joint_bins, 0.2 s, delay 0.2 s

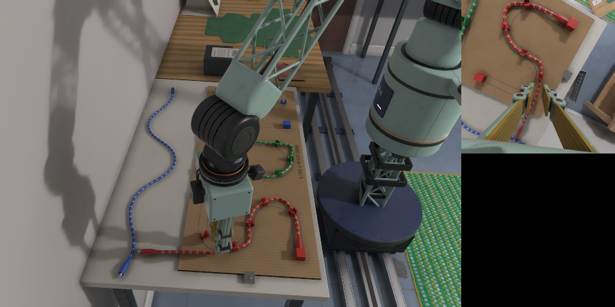R joints -45 58 78 0 44 -154, 691 659 49, 0 0 -100, -32 95 0, 23. Torso joints 162. Camera 677 1102 757, 0 -72 -70, -100 -4 4

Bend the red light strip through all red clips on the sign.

132 136 109 128 139 147 33 128
